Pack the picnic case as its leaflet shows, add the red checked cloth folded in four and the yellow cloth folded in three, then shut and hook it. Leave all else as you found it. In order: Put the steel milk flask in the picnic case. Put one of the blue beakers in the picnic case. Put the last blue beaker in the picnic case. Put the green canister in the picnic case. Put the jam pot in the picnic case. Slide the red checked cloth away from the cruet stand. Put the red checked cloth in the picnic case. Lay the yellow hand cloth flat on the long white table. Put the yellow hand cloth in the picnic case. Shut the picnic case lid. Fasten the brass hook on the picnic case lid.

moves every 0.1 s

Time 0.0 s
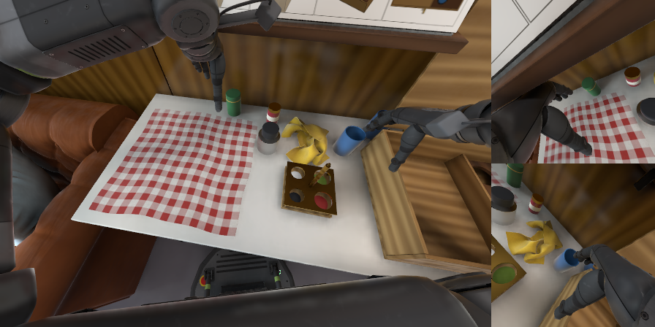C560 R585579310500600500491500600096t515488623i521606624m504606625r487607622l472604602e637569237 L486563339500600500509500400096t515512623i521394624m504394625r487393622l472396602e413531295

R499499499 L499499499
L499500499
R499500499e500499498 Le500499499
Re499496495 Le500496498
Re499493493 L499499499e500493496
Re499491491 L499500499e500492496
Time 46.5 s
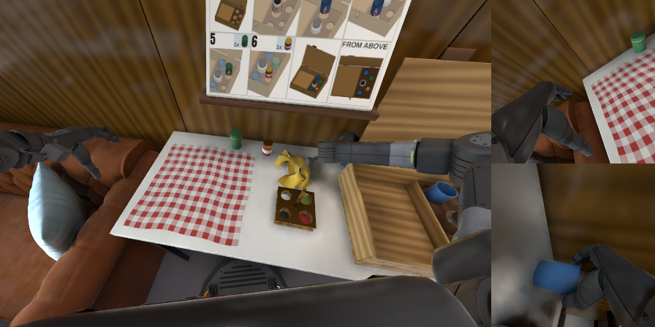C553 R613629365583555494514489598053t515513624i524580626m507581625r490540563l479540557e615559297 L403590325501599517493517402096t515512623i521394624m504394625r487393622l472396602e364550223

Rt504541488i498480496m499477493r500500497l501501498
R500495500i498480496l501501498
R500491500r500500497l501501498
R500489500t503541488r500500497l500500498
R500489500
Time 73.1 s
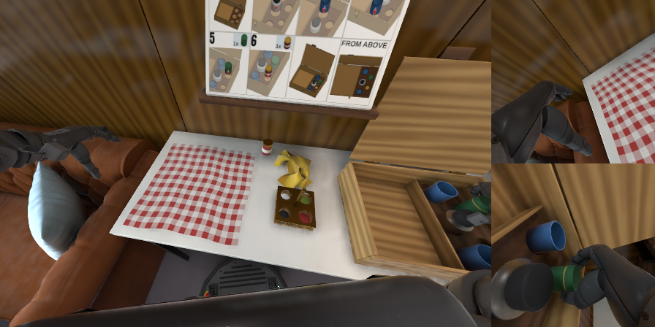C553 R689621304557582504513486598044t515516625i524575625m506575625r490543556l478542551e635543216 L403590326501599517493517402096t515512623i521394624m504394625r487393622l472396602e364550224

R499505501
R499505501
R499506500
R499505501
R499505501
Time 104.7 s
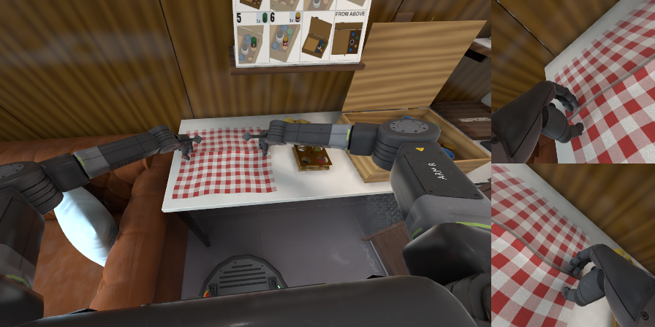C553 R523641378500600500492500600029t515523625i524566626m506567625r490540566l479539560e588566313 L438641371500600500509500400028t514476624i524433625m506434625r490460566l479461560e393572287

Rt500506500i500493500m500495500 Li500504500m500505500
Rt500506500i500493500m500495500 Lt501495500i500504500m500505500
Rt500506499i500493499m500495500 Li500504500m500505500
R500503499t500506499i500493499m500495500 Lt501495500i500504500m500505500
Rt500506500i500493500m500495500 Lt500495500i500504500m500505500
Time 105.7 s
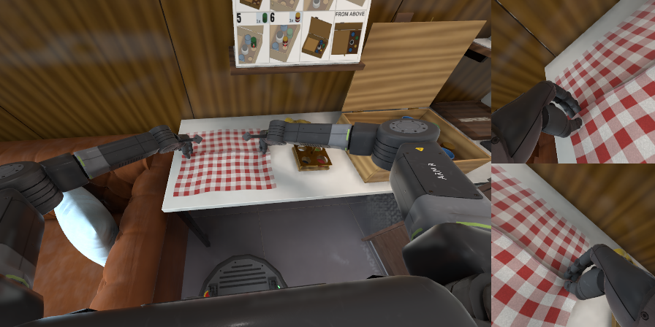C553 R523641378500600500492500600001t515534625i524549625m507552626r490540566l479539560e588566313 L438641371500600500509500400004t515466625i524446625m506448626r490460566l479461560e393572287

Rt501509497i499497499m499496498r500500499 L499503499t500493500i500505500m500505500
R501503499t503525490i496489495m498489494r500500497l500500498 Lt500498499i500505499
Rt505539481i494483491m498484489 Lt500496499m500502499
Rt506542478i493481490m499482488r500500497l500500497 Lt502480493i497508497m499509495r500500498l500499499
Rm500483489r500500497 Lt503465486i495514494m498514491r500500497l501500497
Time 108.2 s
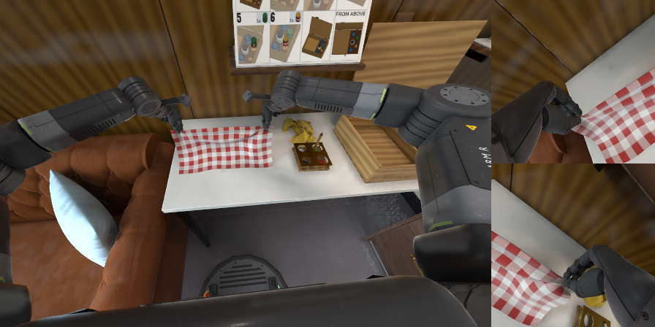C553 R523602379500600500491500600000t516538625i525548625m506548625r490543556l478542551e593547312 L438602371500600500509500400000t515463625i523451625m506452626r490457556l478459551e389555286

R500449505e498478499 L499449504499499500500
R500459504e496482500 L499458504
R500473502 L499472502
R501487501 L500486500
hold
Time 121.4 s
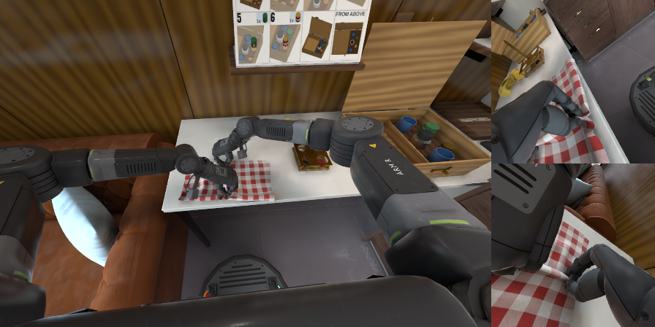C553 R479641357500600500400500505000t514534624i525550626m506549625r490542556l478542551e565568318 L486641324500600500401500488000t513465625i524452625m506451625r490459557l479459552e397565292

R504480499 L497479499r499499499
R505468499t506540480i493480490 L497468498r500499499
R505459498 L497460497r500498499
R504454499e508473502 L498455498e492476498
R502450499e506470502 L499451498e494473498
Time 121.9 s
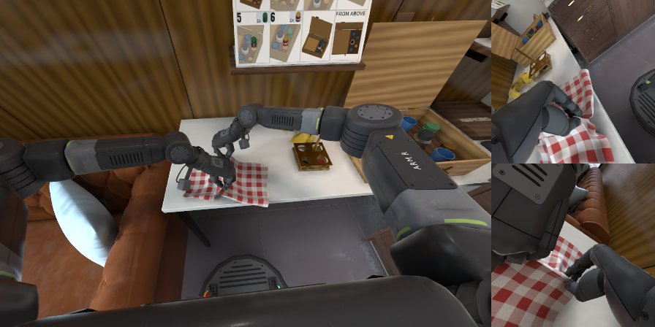C553 R481626356500600500400500505000t514534624i524550626m506548626r490543556l478542551e570559319 L484626323500600500401500488000t513465625i524453625m506451625r490457556l478459551e393558290

R501447500e505470501 L500447499500499500500
R501445500500499500500i493479490e504470500 L500445499
R501444500 L501445499
R501444501 L502446500
R503444503 L503446502
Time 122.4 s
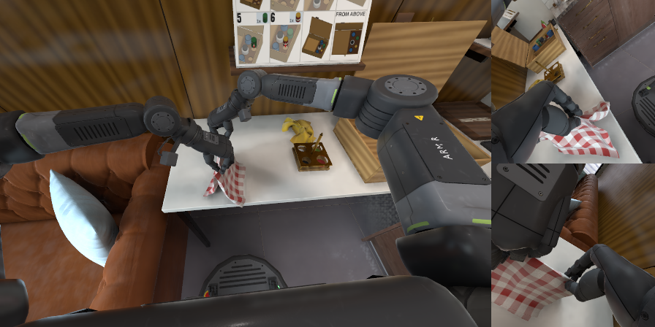C553 R481601357500600500400500505000t514534624i524550626m506548626r490543556l478542551e572545319 L484601324500600501401500487000t513465625i524453625m506451625r490457556l478459551e391545288

R505445507e497474498 L505446505e505475503
R507445509e498483498 L507446508e510474504
R507445510 L508446510
R508445511e491476497 L508447510
R508446512e489471496 L509447510
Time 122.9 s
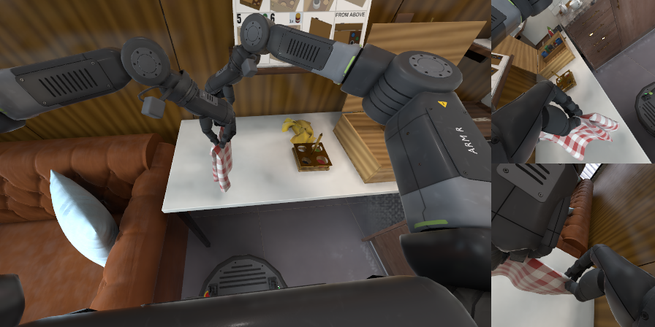C553 R484576361500600500400500505000t514534624i524550626m506548626r490543556l478542551e571536318 L487576328500600500401500487000t513465625i523453625m506451625r490457556l478459551e395534290

R508446512e486471496 L509446510
R508448510 L508449510
R508452510 L507454509
R506463507 L506464507
R504475505 L504475504e511487502
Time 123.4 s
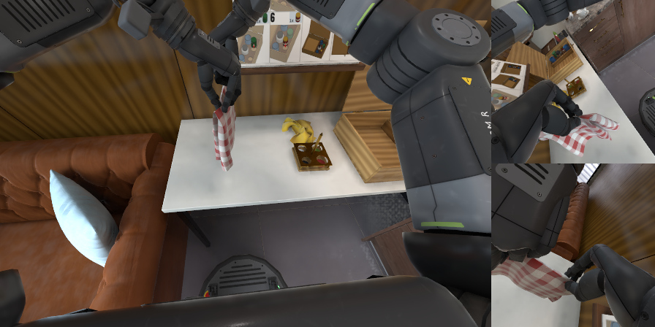C553 R487553366499600500400499505000t514534624i524550626m506548626r490543556l478542551e565524316 L490553333500600500401500487000t513465625i523453625m506451625r490457556l478459551e403524292

R502487502 L502487501
hold
hold
hold
hold
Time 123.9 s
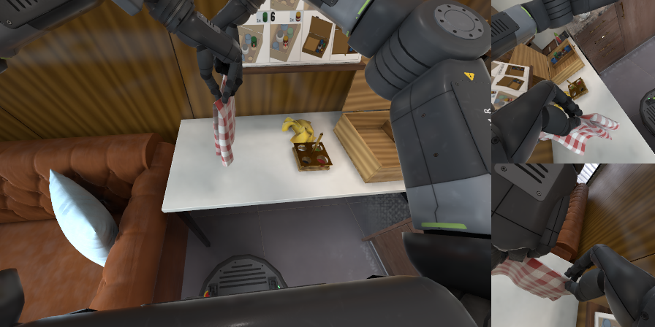C553 R488549367500600500400500505000t514534624i524550626m506548626r490543556l478542551e564523315 L491549334500600500401500487000t513465625i523453625m506451625r490457556l478459551e404522292

hold
hold
hold
B500498500
B500493500
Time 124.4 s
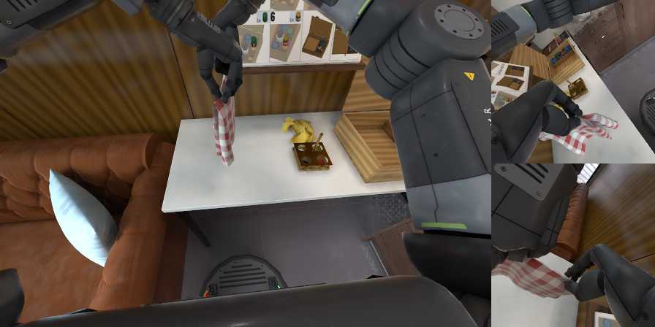C553 R488549367500600500400500505000t514534624i524550626m506548626r490543556l478542551e564523315 L491549333500600500401500487000t513465625i523453625m506451625r490457556l478459551e405522292

B501485500
B501476500
B501468500
B501461499
B502454499
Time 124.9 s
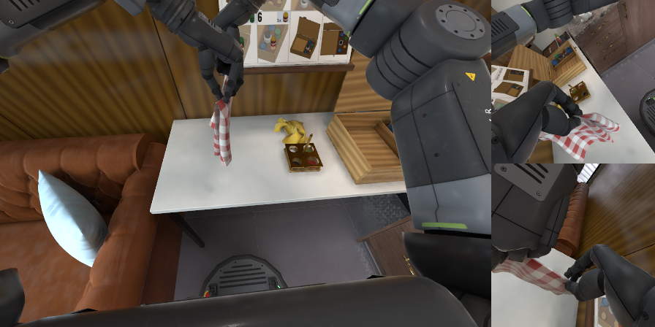C553 R488549367500600500400500505000t514534624i524550626m506548626r490543556l478542551e565523315 L491549334500600500401500487000t513465625i523453625m506451625r490457556l478459551e406522292

B502448500
B502443500
B502439500
B503434499
B503431499
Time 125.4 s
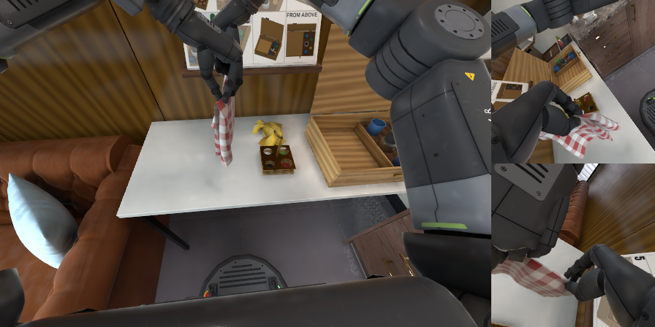C553 R488549367500600500400500505000t514534624i524550625m506548626r490543556l478542551e564523316 L491549334500600500401500487000t513465625i523453625m506451625r490457556l478459551e405522292

B502428499
B502428500
B503427500
B503428499
B503430499
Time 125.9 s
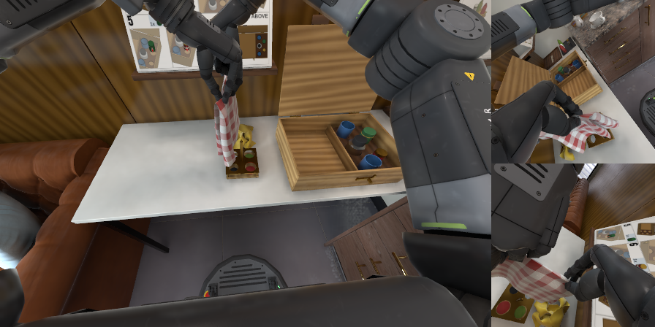C553 R488549367500600500400500505000t514534624i524550625m506548626r490543556l478542551e564523316 L491549334500600500401500487000t513465625i523453625m506451625r490457556l478459551e404522292

B502433500
B502435500
B502439500
B502444499
B502450499
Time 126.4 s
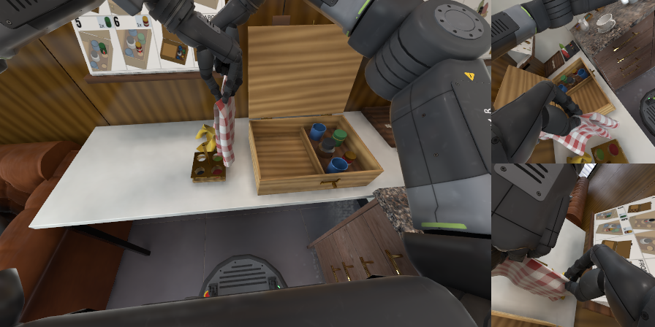C553 R488549366499600500400499505000t514534624i524550626m506548626r490543556l478542551e563523315 L491549333500600500401500487000t513465625i523453625m506451625r490457556l478459551e404522292

B502457499
B502463500
B501471500
B501478500
B500486500
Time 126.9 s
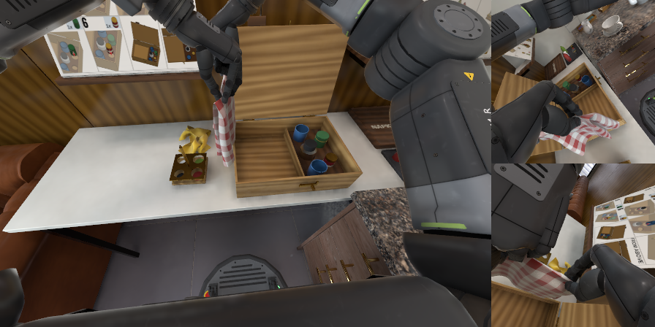C553 R487549366499600500400499505000t514534624i524550626m506548626r490543556l478542551e563523315 L490549333500600500401500487000t513465625i523453625m506451625r490457556l478459551e403522292

hold
hold
hold
hold
hold
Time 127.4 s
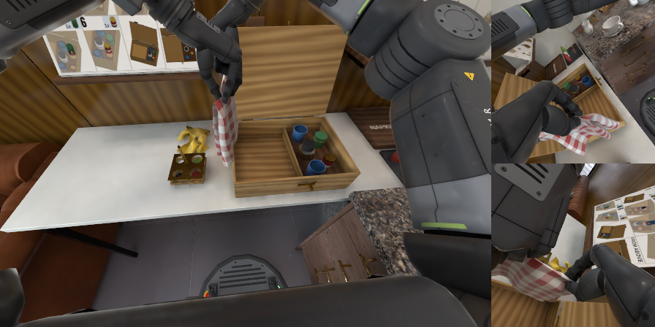C553 R488549367500600500400500505000t514534624i524550626m506548626r490543556l478542551e564523316 L491549334500600500401500487000t513465625i523453625m506451625r490457556l478459551e405522292

hold
hold
hold
hold
R500499499 L500499499
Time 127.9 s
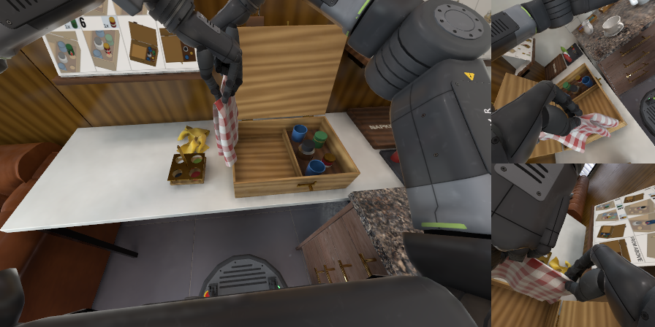C553 R488549367500600500400500505000t514534624i524550626m506548626r490543556l478542551e564523315 L491549333500600500401500487000t513465625i523453625m506451625r490457556l478459551e404522292

hold
hold
hold
hold
R506503500 L506503500
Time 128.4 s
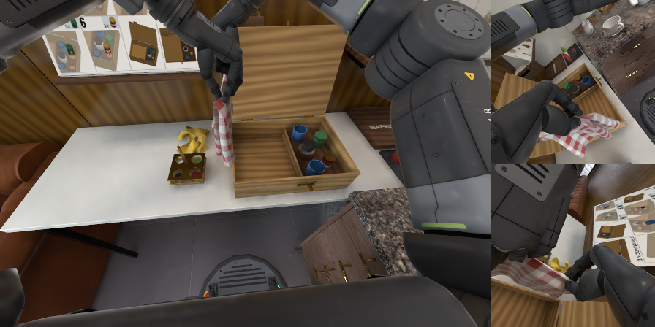C553 R488549367500600500400500505000t514534624i524550625m506548626r490543556l478542551e564523315 L491549334500600500401500487000t513465625i523453625m506451625r490457556l478459551e405522292

R513507502 L513508502
R524515506 L525516504
R532521508500499500500 L533522507500499500500
R533530509 L534530508e523508515
R528536509 L529536508e518512513
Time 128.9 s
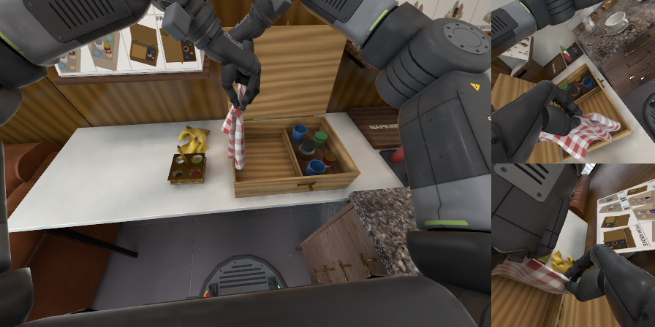C553 R498557369500600500400500504000t514534624i524550626m506548626r490543556l478542551e572528316 L501557337500600500401500487000t513465625i523453625m506451625r490457556l478459551e412524298

R516543507 L516543507e511517511
R505547505 L505548505e500523507
R496551503 L495552502e493526504
R491551501e498522504 L490552500e489526503
R492549500 L491550499
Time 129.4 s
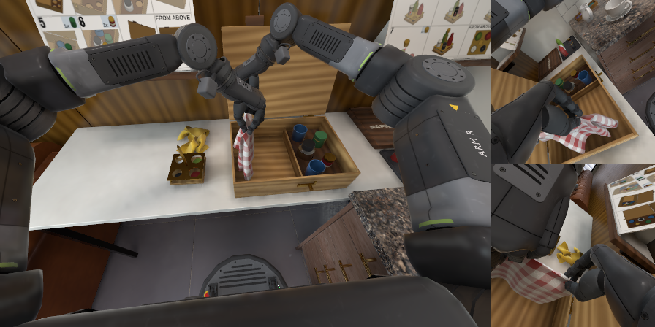C553 R501580372500600500400500504000t514534624i524550626m506548626r490543556l478542551e576540317 L504580339500600500401500487000t513465625i523453625m506451625r490457556l478459551e412534300

R496545499 L496547498
R506542499 L505544499
R514539500 L514540500
R522536501 L521537501e520515510
R525535501 L525536500e523514510
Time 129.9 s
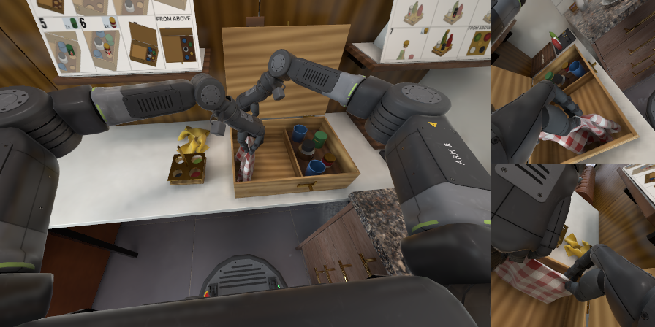C553 R504601373500600500400500504000t514534624i524550625m506548626r490543556l478542551e580551317 L507601340500600499401500487000t513465625i523453625m506451625r490457556l478459551e415545303

R528534502 L528535501
R529534502 L529536501
R530534503e512517495 L530536502
R530534503e510515496 L530535502
R529533502 L530534501
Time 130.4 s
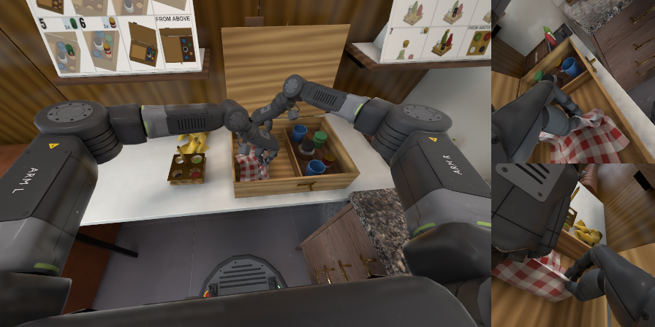C553 R518618374500600500400500504000t514534624i524550625m506548626r490543556l478542551e586559314 L521618341500600500401500487000t513465625i523453625m506451625r490457556l478459551e428554308

R529532502 L529534501
R528528502 L528530501
R527525502 L528526501e533517501
R524520502 L525521501
R521516501 L522517501
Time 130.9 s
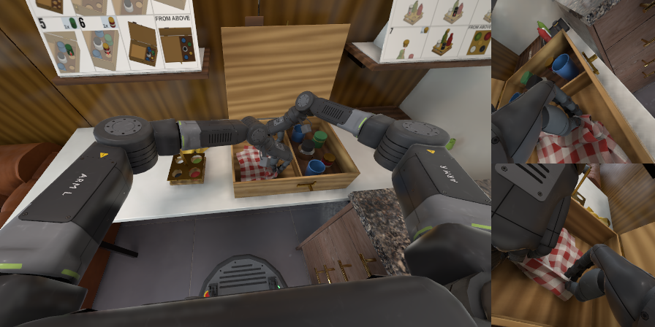C553 R531632375500600500400500504000t514534624i524550625m506549626r490543556l478542551e590566311 L535632342500600500401500487000t513465625i523453625m506451625r490457556l478459551e443563309

R516511501 L517513500e520518497
R511506500 L511508499e514516497
R505502500 L505504499e506512497
L501501499e503504499
Le502502500
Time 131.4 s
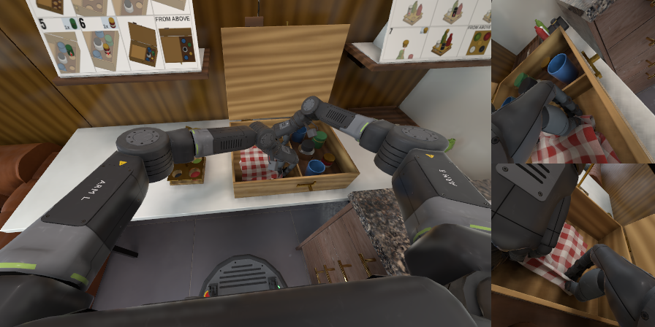C553 R537636376500600500400500504000t514534624i524550625m506548626r490543556l478542551e591569310 L540636343500600500401500487000t513465625i523453625m506451625r490457556l478459551e449569308

hold
hold
Rt505537483i494483492m498483489r500500501 Lt507463482i495514493m498515491r500500501
Rt503521492i498497498m499496495r500498503l501499503 Lt505479491i498502498m499503496r500502503l500501501
Rt501502499i499510500m500511499r500498505l501497505 Lt503499498i501488501m500489500r500501505l501502505
Rt501494500i499514500m500516500r500498508l500498504 Lt502507500i501484502m500485501r500502505l501502508
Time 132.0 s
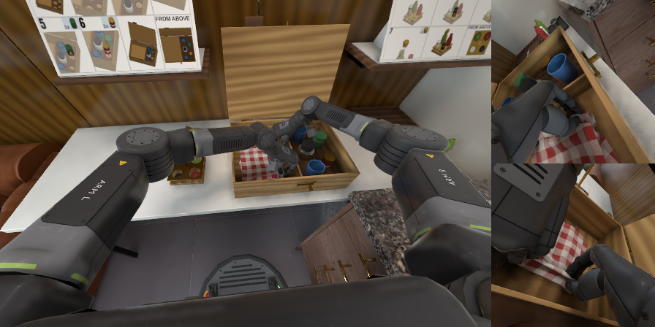C553 R537636376500600500400500504004t515537623i524556626m506555625r490541560l479539555e591569310 L540636343500600500401500487002t514462623i524446625m506444624r490458560l479460554e449568308

Rt501491501i499515499m500516500l500499503 Lt502511501i500482501m500486501r500501504
Rt500491501i500509499m500509500r500500504 Li500490499r500500502
Rt500497501i500503500m500502500r500500502l501500502 Lt500503500i500497499m500498500r500500502
Ri500499500 Lr500500502l500500501
Rt500501500l500500502 Lr500500502
Ri500499500l500500502 Lr500500502
hold
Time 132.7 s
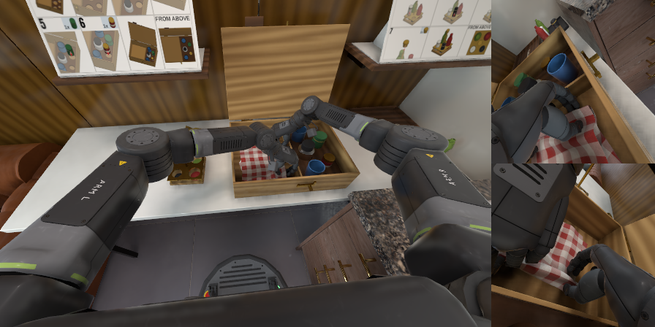C553 R537636376500600500400500504022t515528624i524566625m506566625r490540566l478539559e591569310 L540636343500600500401500487023t515472624i524434625m506434625r490459565l479461560e448568307

Le502503500
R500497499 L499496499e501505499
R500492499 L499491500e500505499
R500484499 L499483500e499501500
R500475498 L500475499e498498501
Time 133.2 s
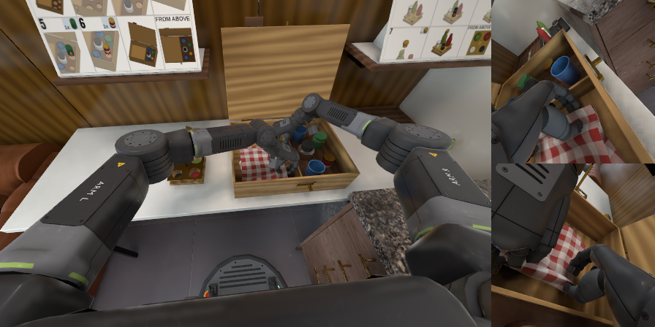C553 R537633376500600500400500504022t515529624i524566625m506566625r490540566l478539560e592567310 L540632343500600500401500487023t515472624i524434625m506434625r490459566l479461560e448570307

R500469499 L499469499e497494502
R499465499 L499465499
R499466499 L497465499499499500500
R500467498500501500500e506483499 L494466499498498500500
R501471497500503500500t500494500i500506500m500506500e508484498 L486469500496496501500t500506500i500495500m500494500
